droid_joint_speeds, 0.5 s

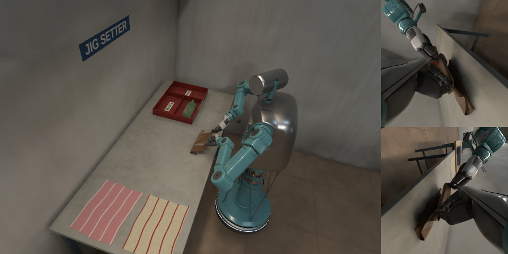R joints 61 52 -96 143 -2 -54 12, 364 -76 88, 67 1 -74, 7 99 7, 0, tips 17 47 121, 21 59 126, 4 56 124. L joints 49 53 -84 143 1 -54 4, 366 79 88, 67 0 -74, -8 99 -8, 0, tips 15 -45 122, 22 -56 125, 4 -53 124. Torso joints 295. Base. Camera 184 1285 1292, 19 -73 -66, -95 -31 6

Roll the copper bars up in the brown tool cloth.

[-0.40, -0.02, -0.06, -0.14, -0.78, 0.05, 0.08, 1.00, 0.000, 0.000, 0.000, 0.000, 0.000, 0.000, 0.000, 0.000, 0.000, -0.35, -0.02, -0.10, -0.13, -0.81, 0.12, 0.13, 1.00, 0.000, 0.000, 0.000, 0.000, 0.000, 0.000, 0.000, 0.000, 0.000, 0.001, 0.000, 0.000, 0.000]
